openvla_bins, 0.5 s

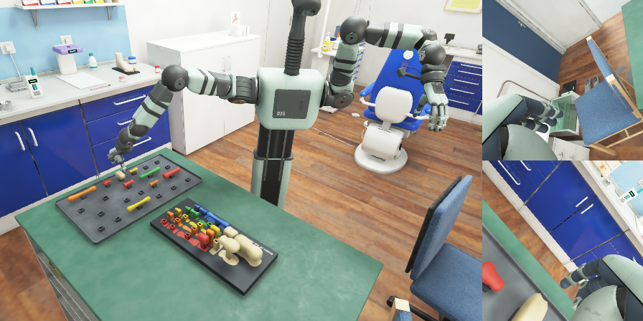R -517 27 1250, -6 84 53, -77 -38 52, 43, tips 13 1 104, 13 77 105, 6 37 62, -8 34 55. L 576 -125 932, -5 84 54, -5 -54 84, 81, tips 13 10 103, 18 -89 104, 3 -89 105, -11 -90 102. Base. Camera 796, 5 -84 -54

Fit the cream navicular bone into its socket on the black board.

128 149 141 128 130 129 136 128 128 128 128 128 128 128 128 128 128 128 128 128 128 128 128 128 128 255 128 128 128 128 128 128 128 128 128 128 128 128 128 128 128
